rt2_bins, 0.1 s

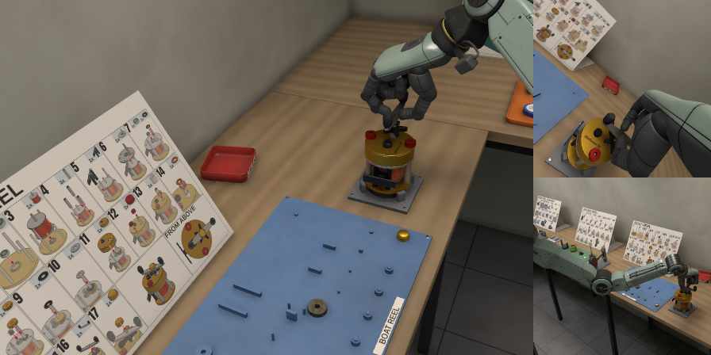R 821 -81 145, 9 -4 -100, 82 56 5, 4, tips 22 39 129, 24 70 131, 8 54 76, -13 52 68. Base. Camera 185 474 635, 73 -33 -60, -47 -88 -8

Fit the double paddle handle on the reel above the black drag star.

0 128 128 128 128 128 128 255 128 128 128 128 128 128 128 128 128 128 128 128 128 128 128
